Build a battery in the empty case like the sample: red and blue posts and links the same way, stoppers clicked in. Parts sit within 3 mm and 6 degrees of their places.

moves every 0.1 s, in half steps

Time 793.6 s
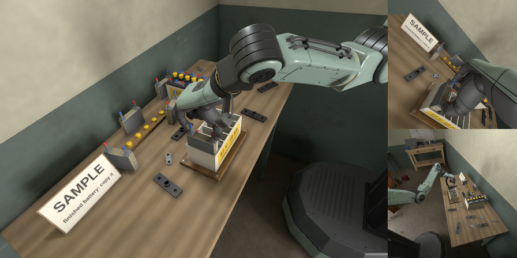C544 R491597349507599513414500552045t520512649i520598650m508554576r486551567e592562363

R500506500
R502506500
R502506500
R502506500
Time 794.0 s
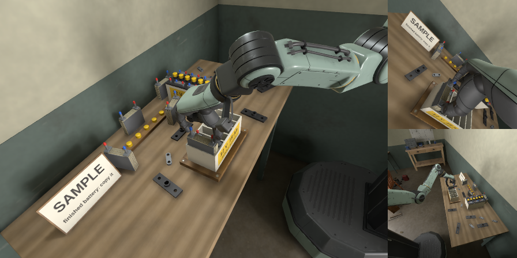C544 R491600349507599513414500552045t520512649i520598650m508554576r486551567e593563363

R500506500
R500506500
R502506500
R502508500
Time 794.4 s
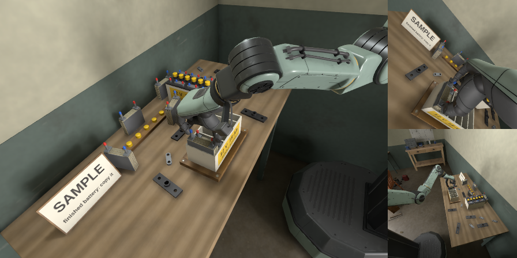C544 R491602349507599513414500552045t520512649i520598650m508554576r486551567e593563363

R502508500
R502506500
R500506500
R500506500
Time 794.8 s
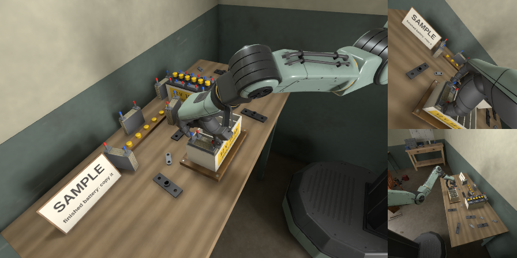C544 R491605349507599513414500552045t520512649i520598650m508554576r486551567e594564363

R500506500
R502506500
R502506500
R502506500
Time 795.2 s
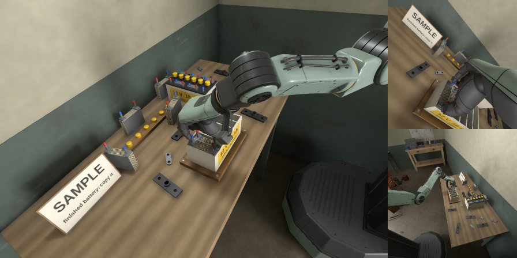C544 R491607349507599513414500552045t520512649i520598650m508554576r486551567e594564363

R500504500
R500504500
R500502500
hold
